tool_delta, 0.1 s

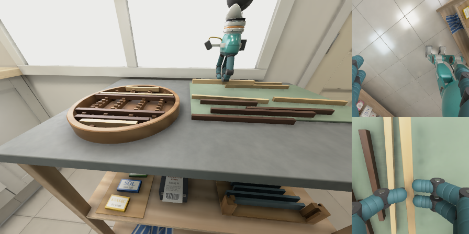R 178 124 451, 0 100 0, 9 0 100, 6, tips 0 -13 129, 12 10 130, -12 10 130. L -433 -117 -231, 1 100 0, 69 -1 72, 126, tips 0 75 145, 12 -74 147, -12 -74 147. Base. Head -46 33. Camera 196, 0 54 84, 100 0 0

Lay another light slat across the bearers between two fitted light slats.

R551495484500500500494t500504497i500496498m500497498 L500500500 B500500500 E500500
